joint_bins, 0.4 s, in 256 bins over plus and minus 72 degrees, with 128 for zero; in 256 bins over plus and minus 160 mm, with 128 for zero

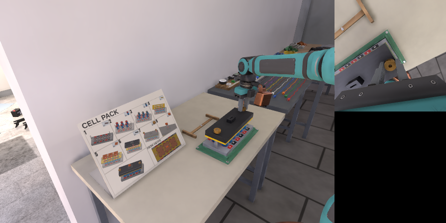R joints 24 -3 107 0 76 167, 574 -224 128, 1 0 -100, -18 -98 0, 29. Base. Camera 93 638 605, 71 -53 -46, -62 -78 -5

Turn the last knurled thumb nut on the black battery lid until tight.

128 128 128 128 128 128 0 128 128 128
